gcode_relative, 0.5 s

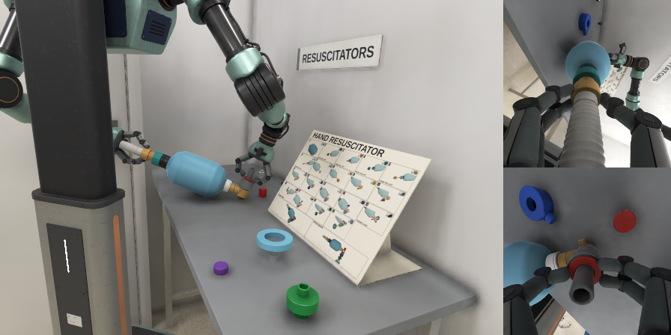R 291 -334 71, -7 36 -93, -4 -93 -36, 33, tips 0 -29 127, 12 21 126, -12 22 126. L 207 29 154, 7 -94 -32, 22 -30 93, 32, tips 0 24 144, 12 -25 146, -12 -24 145. Base. Camera -726 -608 396, 94 25 -25, 26 -96 4

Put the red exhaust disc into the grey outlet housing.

T1 G91 G1 X3.6 Y-8.9 Z24.5 A0.0 B0.0 C0.0 S17.9
T2 G91 G1 X1.3 Y-0.6 Z-0.3 A0.0 B0.0 C0.0 S16.9
